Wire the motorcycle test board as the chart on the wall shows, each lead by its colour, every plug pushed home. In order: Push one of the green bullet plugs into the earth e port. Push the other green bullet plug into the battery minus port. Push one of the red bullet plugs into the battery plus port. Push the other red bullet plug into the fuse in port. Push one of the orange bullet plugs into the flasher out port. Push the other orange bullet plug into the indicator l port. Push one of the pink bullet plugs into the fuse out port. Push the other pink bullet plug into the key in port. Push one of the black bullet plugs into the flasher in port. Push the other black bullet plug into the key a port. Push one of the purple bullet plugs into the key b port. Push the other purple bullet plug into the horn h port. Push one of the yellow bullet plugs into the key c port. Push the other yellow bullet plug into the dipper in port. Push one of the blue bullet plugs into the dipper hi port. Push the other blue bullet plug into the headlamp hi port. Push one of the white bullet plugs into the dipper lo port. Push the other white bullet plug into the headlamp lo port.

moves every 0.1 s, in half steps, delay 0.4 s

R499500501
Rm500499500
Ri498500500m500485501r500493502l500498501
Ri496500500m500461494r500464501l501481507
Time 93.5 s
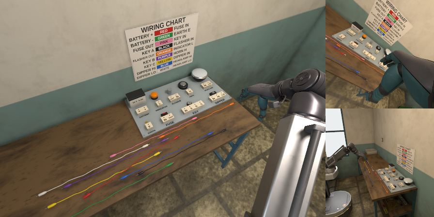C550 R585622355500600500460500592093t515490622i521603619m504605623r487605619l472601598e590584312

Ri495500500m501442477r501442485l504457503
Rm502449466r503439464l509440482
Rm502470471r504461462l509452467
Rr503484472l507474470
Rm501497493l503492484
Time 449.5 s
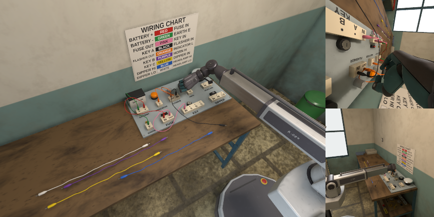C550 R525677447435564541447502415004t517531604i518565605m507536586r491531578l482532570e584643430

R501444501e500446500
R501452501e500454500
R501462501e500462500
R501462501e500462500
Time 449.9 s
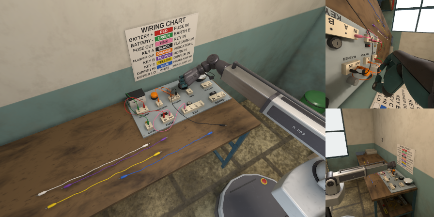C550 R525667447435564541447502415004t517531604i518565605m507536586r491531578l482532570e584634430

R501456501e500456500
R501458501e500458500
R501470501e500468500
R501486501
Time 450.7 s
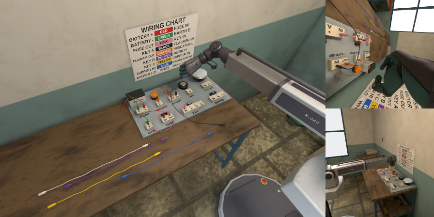C550 R525649447435564541447502415004t517531604i518565605m507536586r491531578l482532570e584616430

R523498480494490489500
R547500459491480477500
R566504439491474466500
R578512428489472458500
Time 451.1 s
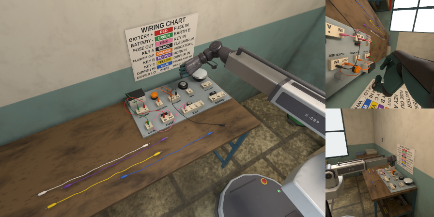C550 R525650447435564541447502415004t517531604i518565605m507536586r491531578l482532570e584615430

R583524422487474451500
R582538423489478446500
R579554426490484445500
R576566429491490446500
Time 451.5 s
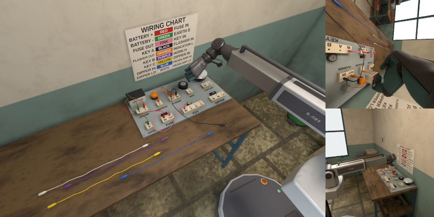C550 R536651436443577529461506408004t517531604i518565605m507536586r491531578l482532570e586611429

R575578431491492446500
R571582435493494448500
R566588439496496451500
R564594442497496455500
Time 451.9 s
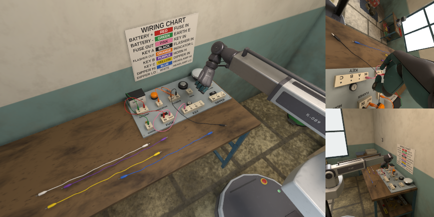C550 R553661419472595516477510403004t517531604i518565605m507536586r491531578l482532570e585610420

R559598446497498458500
R552596453497500460500
R538582465499500470500
R527562479499498482500
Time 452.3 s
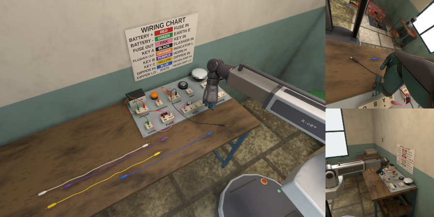C550 R569679405507599512485513402004t517531604i518565605m507536586r491531578l482532570e582623409

R516536490499500490500
R507518496499500496500
hold
R501500501500500500500
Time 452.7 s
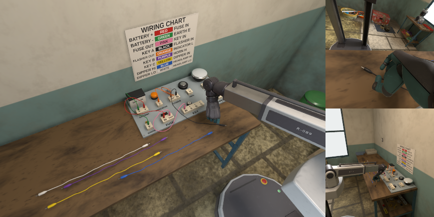C550 R579698396531594511489515402004t517531604i518565605m507536586r491531578l482532570e580642401

hold
R501500501
R504502501
R520512497494502500500
R534524494490506501500
R533534496490506501500
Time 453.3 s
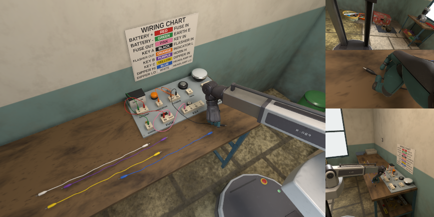C550 R581702395534593511490515402004t517531604i518565605m507536586r491531578l482532570e580647400

R521536499493502501500
R508530500
R501520501
R501514504t500501500i500499501
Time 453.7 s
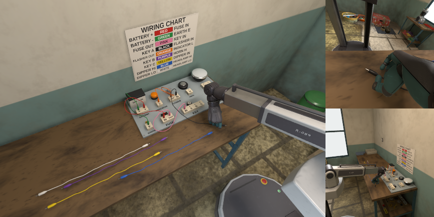C550 R584705393534594507488512401004t517531604i518565605m507536586r491531578l482532570e583650400

Rt500505500i500497502
hold
Ri500498501
Ri500497501
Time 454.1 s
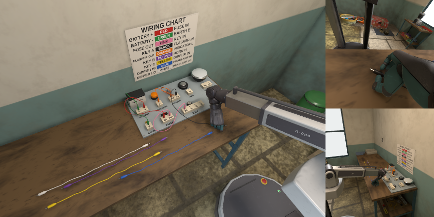C550 R587710392533594503487508401003t517531604i518563603m507536586r491531578l482532570e586655401

R501510501t500503501i500497501
Rt500499500i500501501
Rt500502499i500500501m500500498r500499497l501500498
Rt500503499i500499500m500498496r500499496l502499496
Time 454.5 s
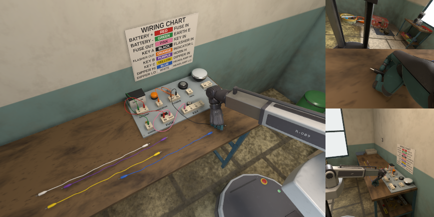C550 R587710393533594504487508401000t518534603i519559602m507536586r491531578l482532570e586655401

Rm500498496r500499496
Rt499504499i500497500m500498496r500499496l502499496
Rm500498496r500499496l502499496
Rm500499496r500499496l501499496
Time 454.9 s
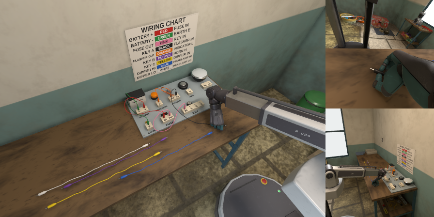C550 R587710393533594504487509401000t518534603i519557602m507536586r492531578l482532570e586656401

Rt499504499i501496499m500499496r500499496l501500496
R501508501t499507497i501493497m500499496r500499496
R501506501t500508496i502492496m500499496r500499496l500500498
Rm500499496r500499496l500500498
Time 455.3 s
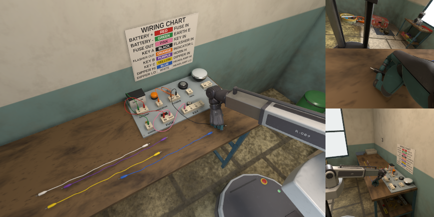C550 R587710393533594504487509401000t519536603i519557602m507534582r492530574l483531565e586656401

R501504501m500499496r500499496
Rm500500497r500500496l500501498
R501502501
R501496501i500491496m500501498r500500497
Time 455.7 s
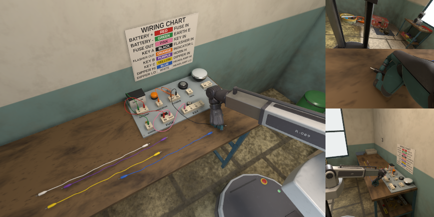C550 R587710393533594504487508401000t519537603i519557602m507532576r492529569l484530560e586656401

R501488501
R500476503500502503500t500506496i499493496m500501498r500501498
R494460506500502506500t500503497i497497499l501500500
R487436510500504514500i498498499m500500499
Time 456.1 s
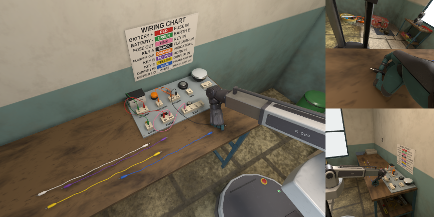C550 R587710393533594504487508401000t519537603i521558602m507532572r492528565l483531557e586655401

R480414517501506524500i499498499
R472398523504510533500
R465390527504512538500t501503497i501495497
R458386531506512542500t501504497i501494497
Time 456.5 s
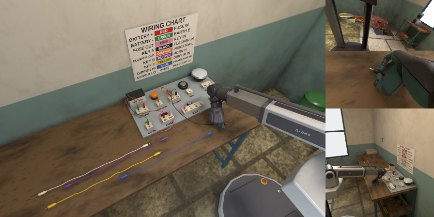C550 R586705393531595504486508401000t518537604i520556602m507533570r492529564l483531557e587651401

R452392537507512544500t500505496i501493496
R445398541509514545500t500507496
R436404547511516548500t501508495i502492496
R424422554513516549500t501508495
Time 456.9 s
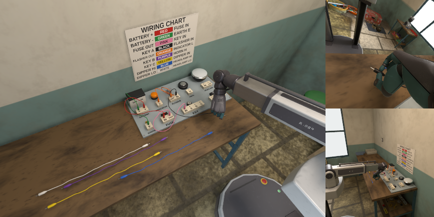C550 R579684397510599505478507403000t518538604i519557603m507533570r492529564l483531556e592631404

R414446561516516549500t501510494i502490494
R405470569516516547500
R404488568517514542500
R417498558516512538500
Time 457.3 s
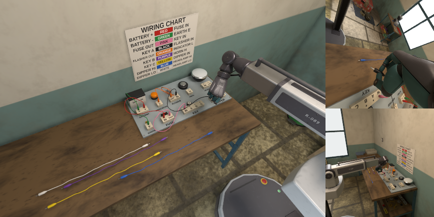C550 R566662406478597512466505406000t518538604i519556603m507533570r492529564l483531556e597613407

R434504547513512533500
R460508531511510525500
R483514514511508520500
R497512506507506513500
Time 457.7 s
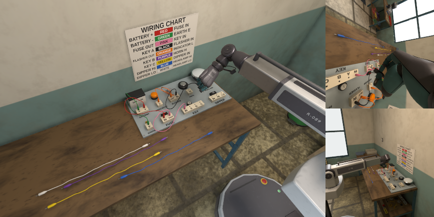C550 R546654420451583526455502411000t519537604i519556602m507533570r492529564l483531556e594611413

R500506503504504507500t500508495i501494497
Rt500505497i501496498
hold
hold
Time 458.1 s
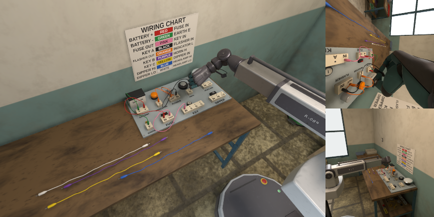C550 R536655427439570537449501414000t519537604i519556602m507532570r492529564l483531556e593618414

hold
hold
R501504501e500504503
R501512501e500514503
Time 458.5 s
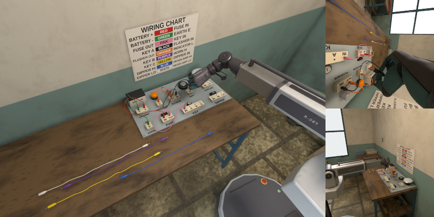C550 R536655427438568539447501415000t518537604i520556603m507533570r492529564l483531556e594619412

R501526501e500528503
R500538503e500540503
R500548503e500548503
R501558501e500558503
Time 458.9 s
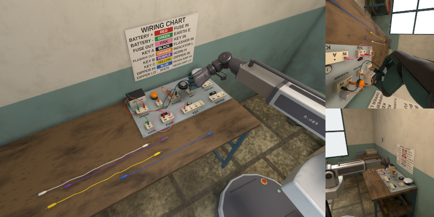C550 R536656427438568539447501415000t518537604i520556603m507533570r492529564l483531556e594619412

R501558501e501556501
R501546501e501546501
R501540501e501542501
R501542501e501544501
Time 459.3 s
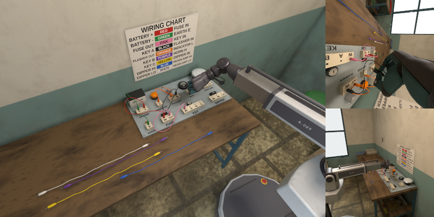C550 R535666427438568539447501415000t518537604i520556603m507533570r492529564l483531556e593628412

R501544501e500546503
R501544501e501546501
R501546501e500546503
R501542501e500544503
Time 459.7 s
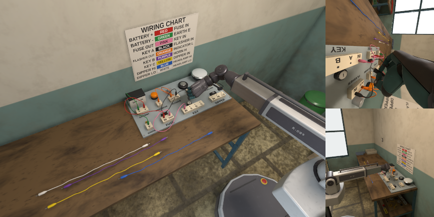C550 R535676427438568539447501415000t518537604i520556603m507533570r492529564l483531556e594638412

R501532501e500534503
R501518501
hold
hold
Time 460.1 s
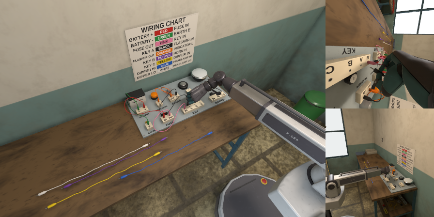C550 R536685427438568539447501415000t518537604i520556603m507533570r492529564l483531556e594648412

hold
hold
R500510503506500503500
R497520503511498503500
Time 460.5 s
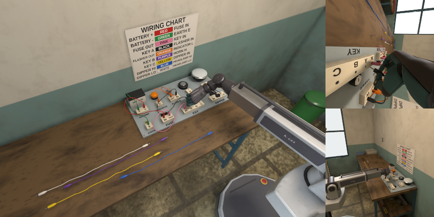C550 R536689427438568539447501415000t518537604i520556603m507533570r492529564l483531556e594653412

R497518503510498501500
R500510503
R501506501
hold
hold
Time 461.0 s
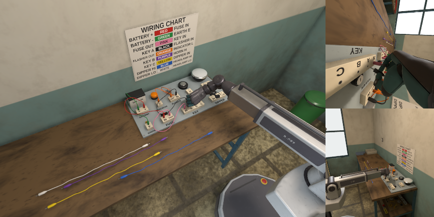C550 R535691427437565541448504415000t518537604i520556603m507533570r492529564l483531556e594655411

Rt501506496
Rt501508495i501494497
Rt501509494i501493496
Rt501510494i501492496
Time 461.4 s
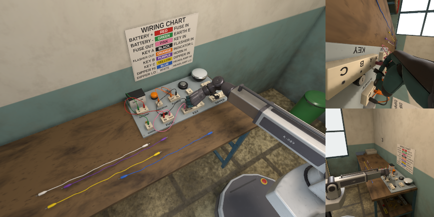C550 R535693428436564543448505415000t518537604i520556603m507533570r492529564l483531556e593656411

Rt501511493i501491495
R501500501500500503500t501509494i501493496
R503498500496500516500t501505496i501496498r499500498
R506496500492500525500t501504497i500498499m500500502r499500499l500500502
R507498501494500520500m500500503r499500500l501500503
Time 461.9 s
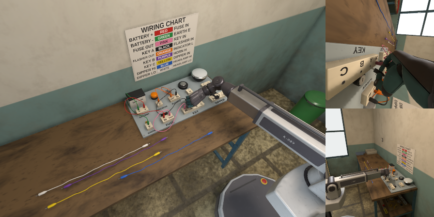C550 R535693428436564543448505415000t518537604i519556603m507532570r492529564l483531556e593656411

R504500501t500503498m500500504r500501501l501500504
R503504500m500501504r500501502l501500504
R503506500501500501500m500501504r500500502l500500504
R506504500507500510500m500501504r499500502l500500504
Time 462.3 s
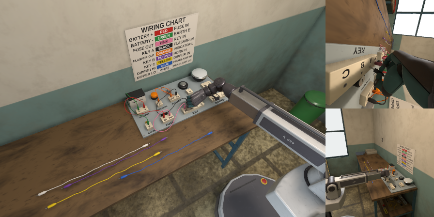C550 R535692427430559541448498415000t518537604i519556603m507532570r492529564l483531556e597659411

R507502499514500520500t501503498
R510500496516500524500
R511498497514502520500
R510498499509502511500m500500501l501501502
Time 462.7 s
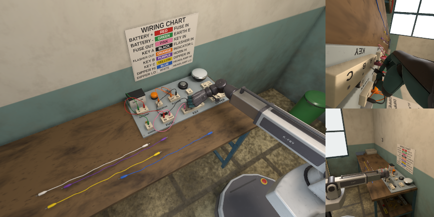C550 R536693427428556541448496415000t518537604i519557603m507533575r492530568l483531560e598661411

R508498497504500504500r500501500
R508500497
R508500497501500499500
hold
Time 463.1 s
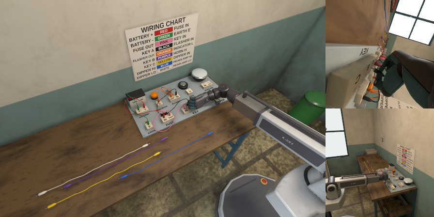C550 R537692426421541546448497414000t518537604i519557603m507533577r492530569l482531562e603667407

hold
hold
R501500499506500500500t501505497i501495498m500500499r500499498l501500500
R501500496510500499500t501506496i501494497m500500497r500499496l501500498
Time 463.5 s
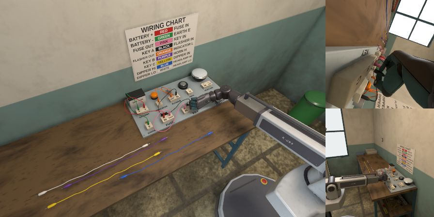C550 R539692426421539547448498414000t518537604i519557603m507533578r492530571l483531563e605667406

Rm500499496l501500496
R503500500503500500500m500499496r500499496
Rm500499496r500500496l501500497
Rr500500496
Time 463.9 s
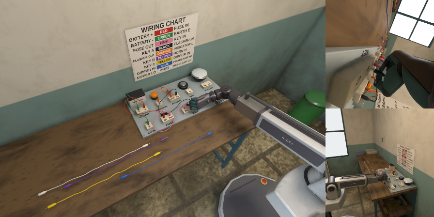C550 R539692425421538548448500414000t518537604i519557603m507533578r492530571l483531563e605667405

R501502501
R501502504m500500498r500500497
R500502503
hold
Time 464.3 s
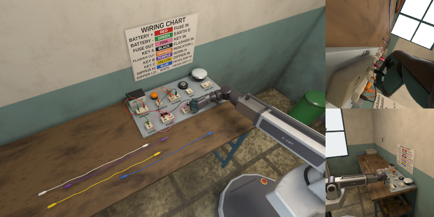C550 R539692425421537549448503414000t518537604i519556604m507532574r492529567l483531559e605667404

R500502500
hold
R503502500
Rt500507496
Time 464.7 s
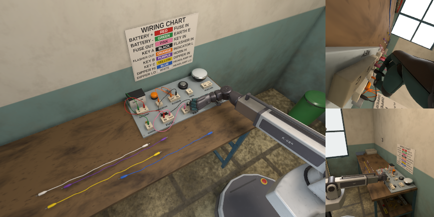C550 R539692425421537549448503415000t519537604i519556603m507532571r492529564l483531557e605667404

R501502501t501508495i502493496
R500504503t501510494i502492495
Rt501506496i501495497
R500502503t501507496i500494496
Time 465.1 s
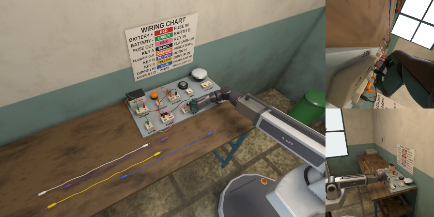C550 R539692425421537549448503415000t518537604i519556604m507532570r492529564l483531557e605667404

R500502503t501508495i500493495
R501502501t501506496i500495497
hold
hold
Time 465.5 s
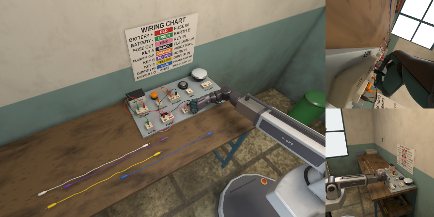C550 R539693425421537549448503414000t518537604i521556604m507532570r492529564l483531557e605667404

hold
hold
hold
hold
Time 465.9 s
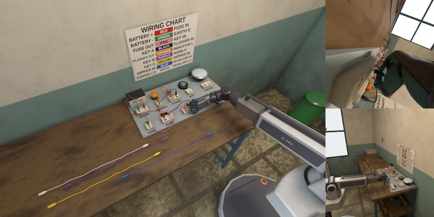C550 R539693425421537549448503415000t518537604i519556603m507532570r492529564l483531557e605668404

Rt502510494i502492495m500500501r499500499
Rt502513491i502488492
Rt502514491i502488492
R500502503
R501506504t502516489i501486490m500500499
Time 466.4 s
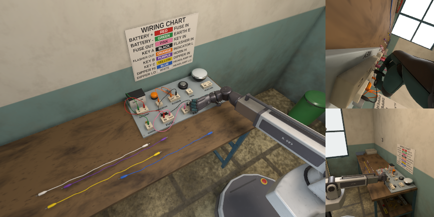C550 R539693425421537549448503415000t518537604i519556603m507532570r492529564l483531557e605668404

R501508504
R500510503i502486490
R497512503t504519487i503484488
R497514503t505521484i504482486
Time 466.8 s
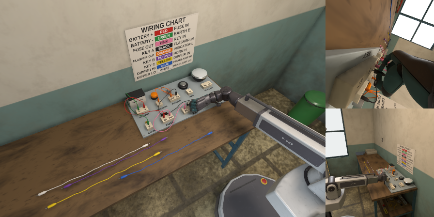C550 R539693425421537549448503415000t518537604i521556603m507532571r492529564l483531557e605668404

R497514503t505524481i505480483
R497514503t505526479i505479481
R497516503t506527478i506478480
R497516503
